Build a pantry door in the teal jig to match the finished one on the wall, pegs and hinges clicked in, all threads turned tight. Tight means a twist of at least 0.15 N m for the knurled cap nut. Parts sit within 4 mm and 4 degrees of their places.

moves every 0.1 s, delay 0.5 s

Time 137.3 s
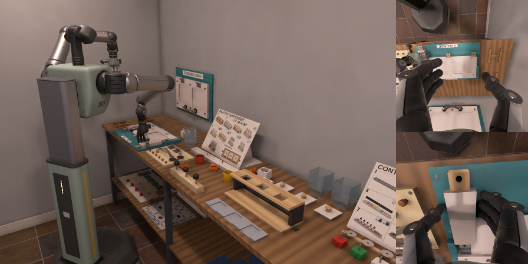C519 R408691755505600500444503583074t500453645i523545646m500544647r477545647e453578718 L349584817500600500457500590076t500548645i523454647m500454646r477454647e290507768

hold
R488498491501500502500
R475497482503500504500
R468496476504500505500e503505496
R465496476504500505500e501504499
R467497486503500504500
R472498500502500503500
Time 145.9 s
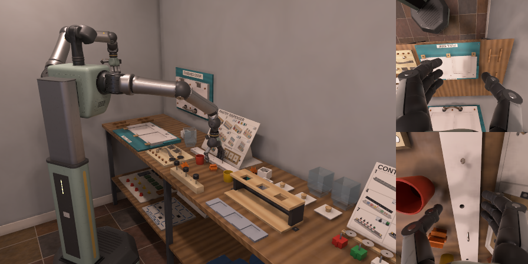C519 R527693689500600500584500555076t500452645i523546646m500546647r477546647e479576650 L350584817500600500457500590076t500548645i523454647m500454646r477454647e290507768

hold
Rt500503500i500496500m500497500r500497500
Rt500505500i500495500m500495500r500496500
Ri500495500r500496500
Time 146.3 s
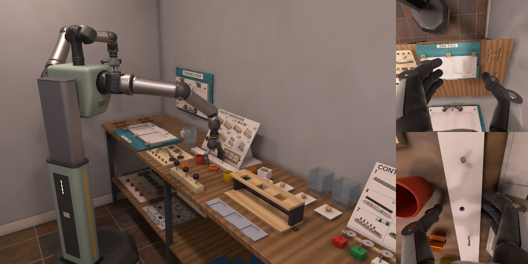C519 R527694689500600500584500555076t500452645i523546646m500546647r477546647e479577651 L350584817500600500457500590076t500548645i523454647m500454646r477454647e290507768

Rt500505500i500495500m500495500r500495500
Rt500505500i500495500m500495500r500495500
Rt500505500i500495500m500495500r500495500
Rt500505500i500501500m500495500r500495500
Rt500505500m500495500r500495500
Rt500505501m500500499r500499500
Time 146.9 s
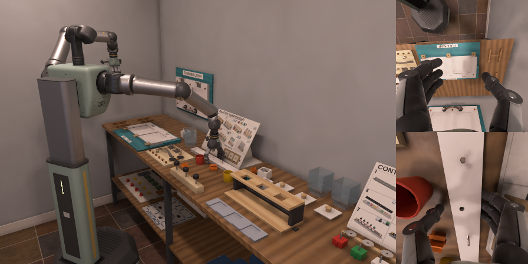C519 R527694689501600500584499555069t500456645i523542646m500542647r477543647e479577651 L350584817500600500457500590076t500548645i523454647m500454646r477454647e290507768

Rt500505500m500501499
Rt500505500m500502500
Rt500505500
Rt500505500
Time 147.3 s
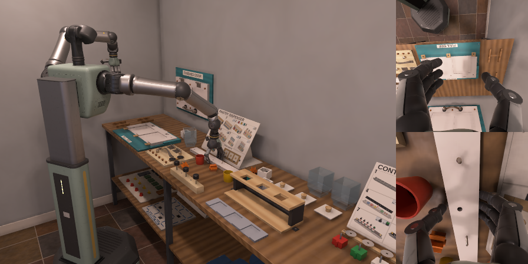C519 R527694689501600500584499555060t500461645i523539646m500538647r477538647e479577651 L350584817500600500457500590076t500548645i523454647m500454646r477454647e290507768

Rt500508499i500496500m500496500r500495499
Rt500526491i500485498m500485498r500485497
Rt500541480i500475496m500475495r500474494
R499493500t500544475i500475494m500472493r500471492
R499482500t500545475i500473494m500470492r500469492
R499471499t500544476
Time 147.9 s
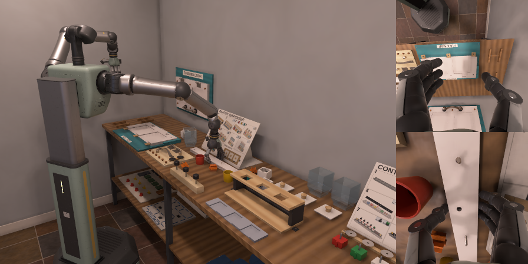C519 R527694689500600500584500555054t500467645i523541646m500539647r477538647e479577650 L350584817500600500457500590076t500548645i523454647m500454646r477454647e290507768

R498462499t500543476r500468491
R498459499e500486489
R498460500500499500500e500487492
R490469501500496500500
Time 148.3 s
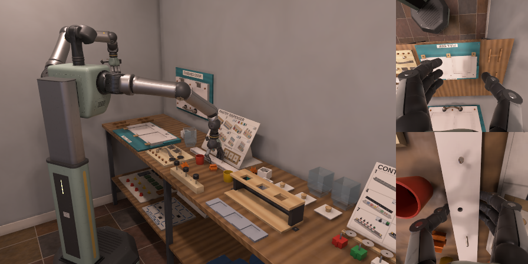C519 R527694689500600500584500555048t500472644i523537646m500537647r477537646e479577650 L350584817500600500457500590076t500548645i523454647m500454646r477454647e290507768

R477480504500492500500
R463489506500487500500
R454494507500484500500
R448497508500482500500
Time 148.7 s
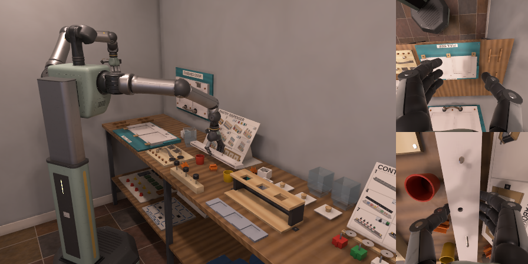C519 R527678689501600500584499555047t500472643i523537646m500537646r477537646e478570642 L350583817500600500457500590076t500548645i523454647m500454646r477454647e290507768

R447498509500481500500
R446498509500480500500
R446498509500481500500
R447498508500481501500
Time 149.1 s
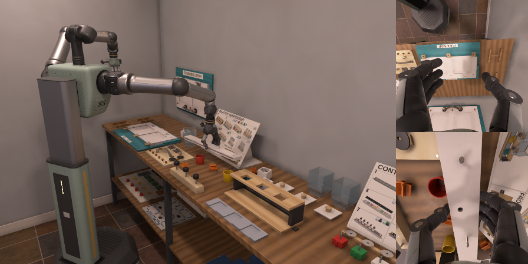C519 R518671691500600500577499564047t500472643i523537646m500537646r477537646e477569636 L350584817500600500457500590076t500548645i523454647m500454646r477454647e290507768

R447498508500481501500
R447498509500481500500
R446498509500481500500
R446498509500481500500e506497522 Le503502501
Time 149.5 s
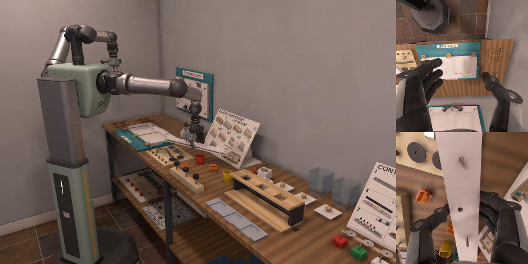C519 R496671695501600500555499583047t500472643i523537646m500537646r477537646e475570630 L350583817500600500457500590076t500548645i523454647m500454646r477454647e290507768

R448498508500481500500e507496527
R449498509500481501500e507496531
R447499508500481501500
R448498509500481500500
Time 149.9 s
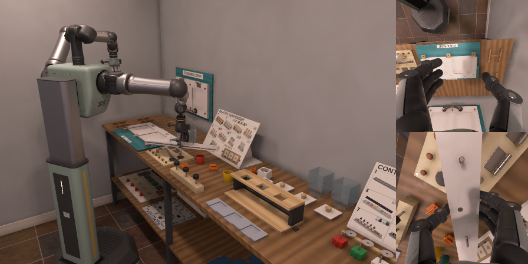C519 R470671699501600500526500597047t500472643i523537646m500537646r477537646e476570633 L350584817500600500457500590076t500548645i523454647m500454646r477454647e290507768

R452498509500482500500
R455498511500482501500e499498552
R458498513500482501500
R460498515500482500500
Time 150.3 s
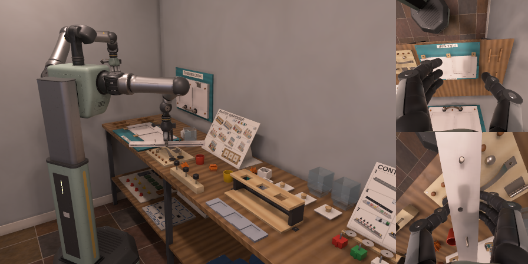C519 R448671704500600500497500600047t500472643i523537646m500537646r477537646e479569647 L350583817500600500457500590076t500548645i523454647m500454646r477454647e290507768

R462498517500482500500
R464499520500481500500
R467499522500481500500
R470498523500481500500e479498544 Le503500501
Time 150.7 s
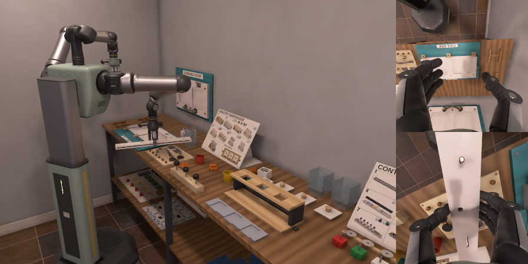C519 R428671708500600500470500595047t500472643i523537646m500537646r477537646e479569670 L350584817500600500457500590076t500548645i523454647m500454646r477454647e290507768

R471498524500481501500e479496540
R473498526501481501500
R476498527501481500500
R478498528500481500500t500543478i500473493
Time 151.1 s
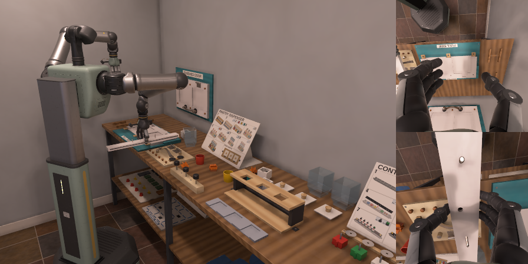C519 R414671716501600500447500585047t500472643i523537646m500537646r477537646e474569688 L350584817500600500457500590076t500548645i523454647m500454646r477454647e290507768

R479498529500481500500
R481498530501481500500
R483498531501481500500
R484498532501481500500e478495520
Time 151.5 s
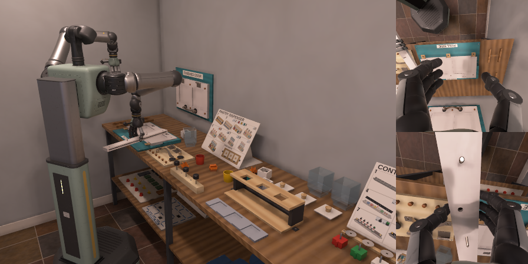C519 R400671728500600500423500564047t500472643i523537646m500537646r477537646e462569710 L349584817500600500457500590076t500548645i523454647m500454646r477454647e290507768

R485499532500481500500e479496519
R485499533500481500500e478497518
R485498533501481501500e477496516
R485498533501481501500
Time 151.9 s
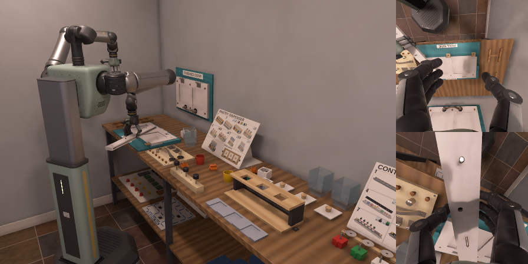C519 R392671740500600500409500542047t500472644i523537646m500537647r477537646e454568718 L349584817500600500457500590076t500548645i523454647m500454646r477454647e290507768

R485498532501481500500
R485498532501481500500
R485498532500482500500
R485498533500481500500
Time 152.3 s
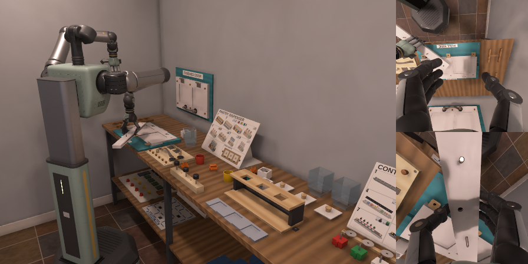C519 R386671754501600500401501514047t500472644i523537646m500537647r477537646e445567727 L349584817500600500457500590076t500548645i523454647m500454646r477454647e290507768

R485499532501481500500
R486499531501482500500
R487501530501482500500
R489503524501485500500
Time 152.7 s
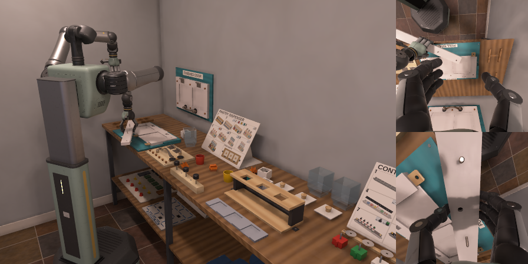C519 R379671769500600500401500485047t500472644i523537646m500537647r477537646e434565733 L349584817500600500457500590076t500548645i523454647m500454646r477454647e290507768

R493507514500491500500
R497506506500496500500
R500502501
R501499499
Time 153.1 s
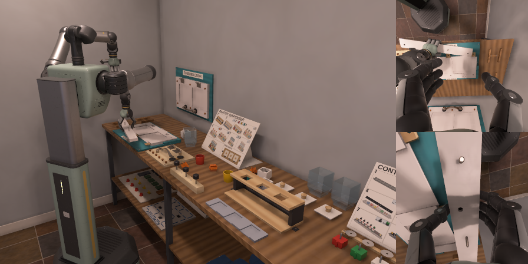C519 R373671784500600500409500458047t500472644i523537646m500537647r477537646e421565739 L349584817500600500457500590076t500548645i523454647m500454646r477454647e290507768

R501498498501500500500
hold
hold
R499508499499500501500e494505502
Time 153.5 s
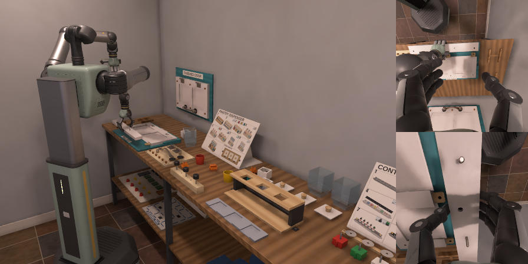C519 R369674792500600500417500445047t500472644i523537646m500537647r477537646e412567742 L349584817500600500457500590076t500548645i523454647m500454646r477454647e290507768

R498518500
R497524500498501501500
R498524500498501501500
R499520500
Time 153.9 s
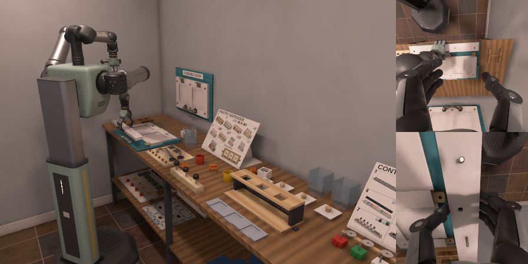C519 R369674792501600500417501445047t500472644i523537646m500537647r477537646e412567742 L349584817500600500457500590076t500548645i523454647m500454646r477454647e290507768

R500515499500500501500
R500512498
R500510498
R500506498
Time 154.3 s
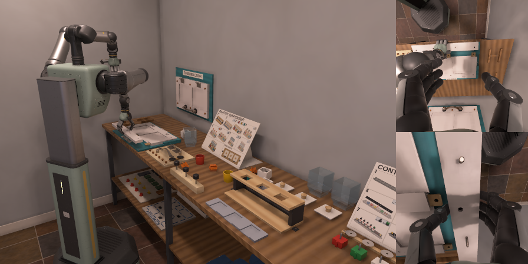C519 R368683792499600498416498445047t500472644i523537646m500537647r477537646e407574743 L349584817500600500457500590076t500548645i523454647m500454646r477454647e290507768

hold
hold
hold
hold
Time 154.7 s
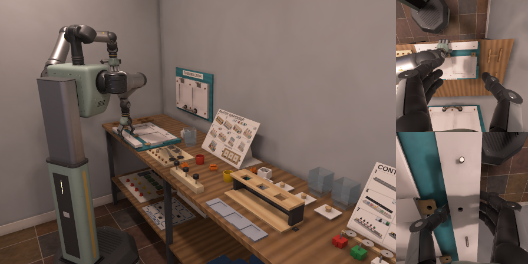C519 R368690793498600497416497445047t500472644i523537646m500537647r477537646e406579742 L349584817500600500457500590076t500548645i523454647m500454646r477454647e289507768

hold
R502498498
R503498497
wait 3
R498497500499500501500
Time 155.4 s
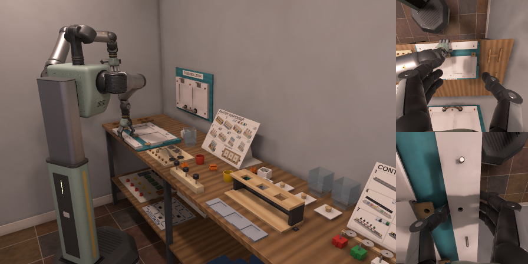C519 R368691793498600497416497445047t500472644i523537646m500537647r477537646e405579742 L349584817500600500457500590076t500548645i523454647m500454646r477454647e290507768

R497497501499501502500
hold
hold
hold
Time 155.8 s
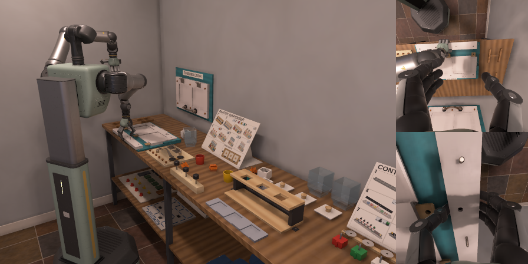C519 R369691792498600497416497445047t500472644i523537646m500537647r477537646e406579742 L349584817500600500457500590076t500548645i523454647m500454646r477454647e290507768

R500499498t500523492i500486497m500484497r500484497
Rt500501500i500499500m500499500r500499500
Rt500499500i500501500m500501500r500501500
hold
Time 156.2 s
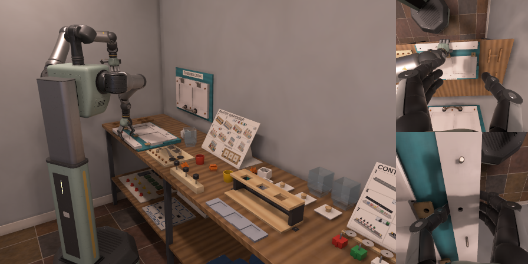C519 R368691793497600496416495446047t500472644i523537646m500537647r477537646e406579742 L349584817500600500457500590076t500548645i523454647m500454646r477454647e290507768

Rt500500499i500501500m500501500r500501500
Ri500501500
Rt500496500i500505500m500505500r500504500
Rt500487501i500508500m500508500r500508500
Rt500484501i500507500
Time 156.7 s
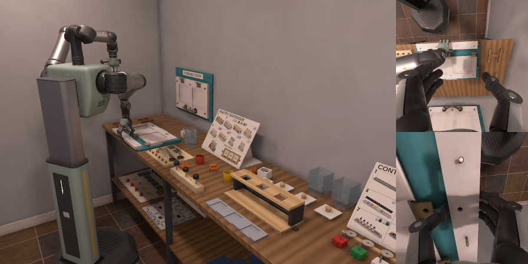C519 R367691793497600496416495446052t500469644i523539646m500539647r477539647e405579742 L349584817500600500457500590076t500548645i523454647m500454646r477454647e290507768

Rt500489501i500503500m500503500r500504500
Rt500492500r500500499
Rt500495500i500498500m500498500r500498500
Ri500497500m500497500r500497500
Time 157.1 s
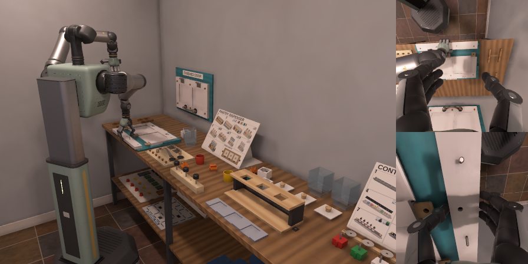C519 R367691793497600496416495446056t500467644i523541646m500541647r477540647e405579742 L349584817500600500457500590076t500548645i523454647m500454646r477454647e290507768

hold
hold
R500497498503500496500t500499501
R499495497505500492500
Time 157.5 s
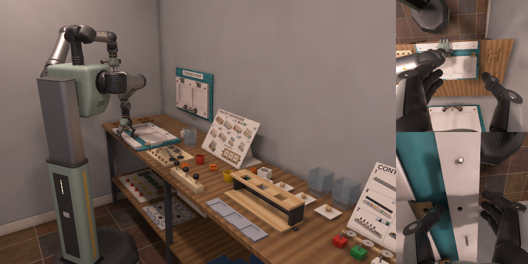C519 R367691793497600496416495446073t500455645i523546646m500546647r477545646e405579742 L349584817500600500457500590076t500548645i523454647m500454646r477454647e290507768

R498494497507499489500t500500501
R498493497509499487500t500502500e489500501
R497493497509500488500t500503500e490505500
R499494497508500490500e492508500
R504495500505500494500
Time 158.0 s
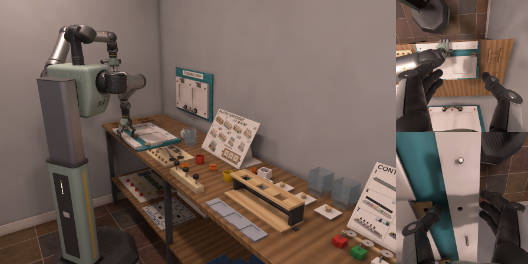C519 R367691793501600499416500446073t500453645i523543646m500543647r477543647e404578743 L349584817500600500457500590076t500548645i523454647m500454646r477454647e290507768

R508498503502500497500
R511499506
R512499506
R512499506
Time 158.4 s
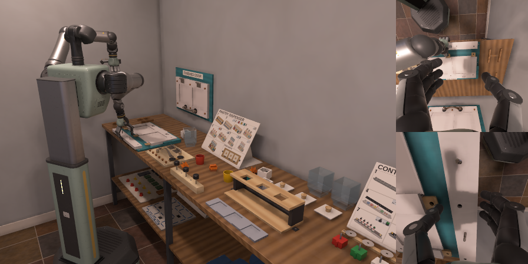C519 R367688792516598510418519446072t500454645i523543646m500543647r477543647e401578743 L349584817500600500457500590076t500548645i523454647m500454646r477454647e290507768

R511499505
R509499505
R508499504
R507499502
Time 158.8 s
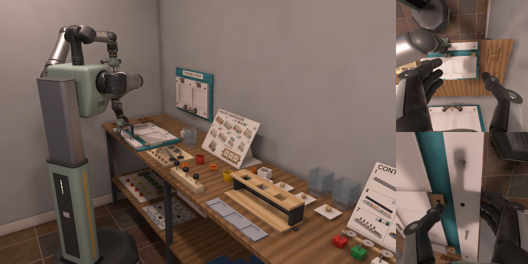C519 R370687794522596514419526447071t500455645i523544646m500544647r477543647e401579743 L349584817500600500457500590076t500548645i523454647m500454646r477454647e290507768

R507499502i500499500
hold
Rm500498499r500499500
Ri500498500
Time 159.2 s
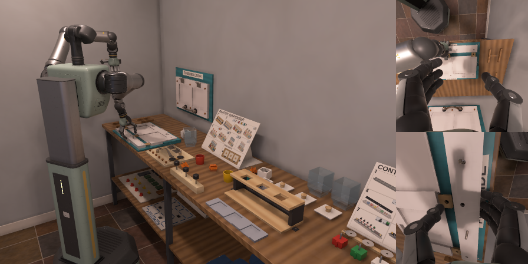C519 R374687797522597514419526447071t500455645i523544646m500544647r477543647e402579743 L349584817500600500457500590076t500548645i523454647m500454646r477454647e290507768

Rm500499500
R501499499i500499500
R505499502
R509499504
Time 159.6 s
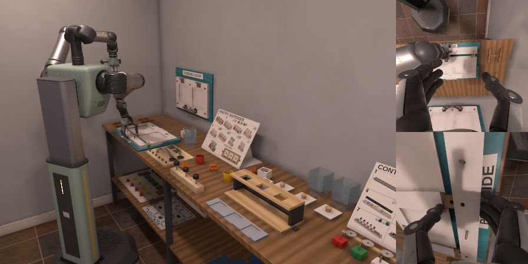C519 R376687798522597514419526447071t500455645i523544646m500544647r477543647e403579743 L349584817500600500457500590076t500548645i523454647m500454646r477454647e290507768

R510499505e503507499
R510499505e503508499
R509500504e502506499
R509499503i500499500
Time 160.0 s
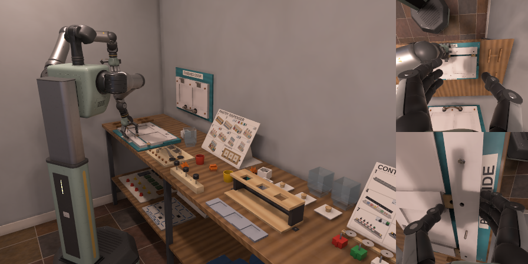C519 R376687798522596514419526447070t500455645i523543646m500543646r477543647e403579743 L349584817500600500457500590076t500548645i523454647m500454646r477454647e290507768

R505499501
hold
hold
hold
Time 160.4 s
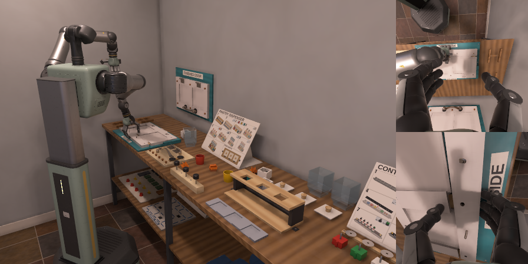C519 R380687801522597514419526447070t500455645i523544646m500543647r477543647e405581742 L349584817500600500457500590076t500548645i523454647m500454646r477454647e290507768

R496496496
R492491494
R493479494
R497468496
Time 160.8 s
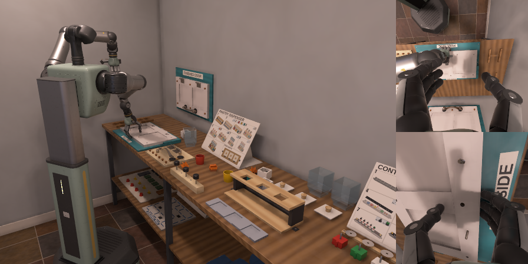C519 R382687802522597514419526447071t500455645i523543646m500543647r477543647e406581742 L349584817500600500457500590076t500548645i523454647m500454646r477454647e290507768

R500466497
R500471498
R500482498
hold
hold
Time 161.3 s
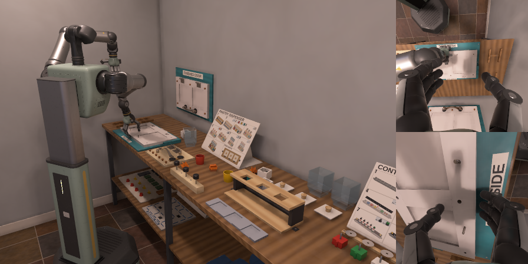C519 R379683801522596514419526447070t500455645i523543646m500543647r477543647e406578742 L349584817500600500457500590076t500548645i523454647m500454646r477454647e290507768

hold
hold
Ri500501500m500501500r500501500
Rt500495501i500508501m500505501r500508501
